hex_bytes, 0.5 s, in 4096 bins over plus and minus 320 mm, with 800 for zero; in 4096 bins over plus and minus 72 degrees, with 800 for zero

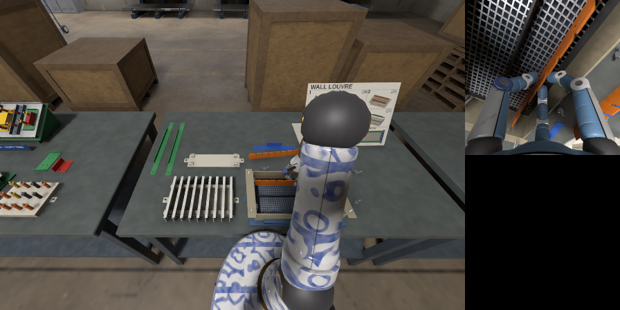R 270 649 422, -3 100 -4, 1 4 100, 16, tips 0 -16 147, 14 8 147, -14 8 146. Base. Head 0 49. Camera 1547, 0 75 66, 100 0 0

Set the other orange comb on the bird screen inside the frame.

83B83B64B7FA7FE7F3E16800800800800800800800800800800800800800800
